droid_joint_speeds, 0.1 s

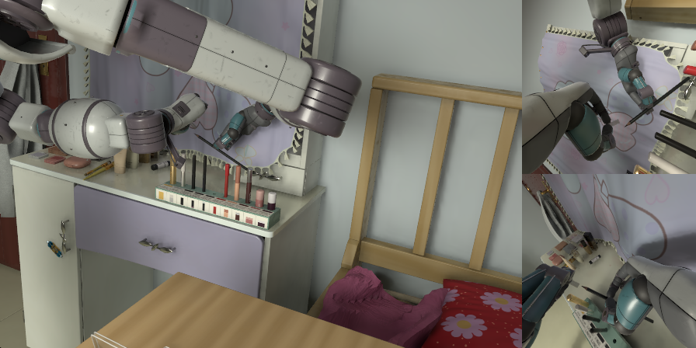R joints 85 43 -77 85 108 -60 11, 695 -94 133, -60 38 -70, 75 57 -33, 0, tips 25 47 133, 28 68 135, 9 56 79. L joints 63 20 -81 113 -51 -99 45, 664 -23 206, 72 55 -43, -65 31 -69, 0, tips 24 -46 134, 27 -69 135, 9 -56 78. Torso joints 488. Base. Camera -440 -879 551, 82 46 -33, 51 -86 8

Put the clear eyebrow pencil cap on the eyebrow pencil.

[0.00, 0.00, 0.00, 0.00, 0.00, 0.00, 0.00, 1.00, 0.000, 0.000, 0.000, 0.000, 0.000, 0.000, 0.000, 0.000, 0.000, -0.13, 0.08, 0.06, 0.02, -0.11, 0.10, 0.44, 1.00, 0.000, 0.000, 0.000, 0.000, 0.000, 0.000, 0.000, 0.000, 0.000, 0.000, 0.000, 0.000, 0.00]
